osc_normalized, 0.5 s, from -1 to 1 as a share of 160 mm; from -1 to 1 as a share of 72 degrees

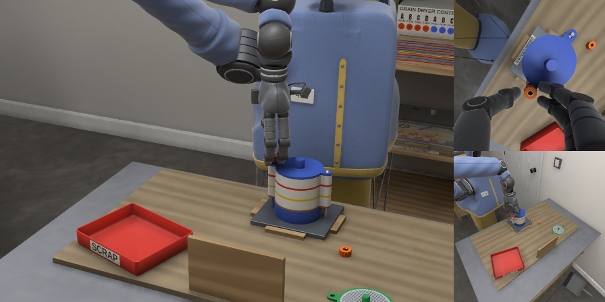R 543 -86 172, 1 0 -100, 95 30 1, 31, tips 0 -28 177, 15 26 178, -15 27 178. Base. Camera 2094 103 874, -90 -17 -41, -18 98 -1

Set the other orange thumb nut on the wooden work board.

[-0.007, 0.003, -0.003, -0.006, 0.002, 0.016, 0.79, 0.000, 0.058, 0.000, 0.000, -0.042, 0.000, 0.000, -0.055, 0.001, 0.000, 0.000, 0.000]
